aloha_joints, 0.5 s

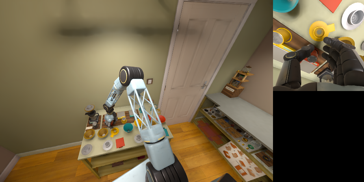R joints 7 50 22 105 -29 30 -79, 696 118 107, -1 4 -100, -36 93 5, 28, tips 0 -26 176, 30 24 178, 0 25 178, -30 23 178. Torso joints 631. Base. Camera 18 163 1000, 73 -38 -58, -46 -89 0
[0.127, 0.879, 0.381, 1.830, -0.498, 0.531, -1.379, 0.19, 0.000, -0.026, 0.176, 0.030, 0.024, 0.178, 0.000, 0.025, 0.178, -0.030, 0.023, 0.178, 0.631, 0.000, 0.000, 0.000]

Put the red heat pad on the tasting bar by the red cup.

[0.234, 0.862, 0.477, 2.009, -0.617, 0.483, -1.648, 0.11, 0.000, -0.022, 0.176, 0.030, 0.020, 0.178, 0.000, 0.021, 0.178, -0.030, 0.019, 0.178, 0.631, 0.000, 0.000, 0.000]
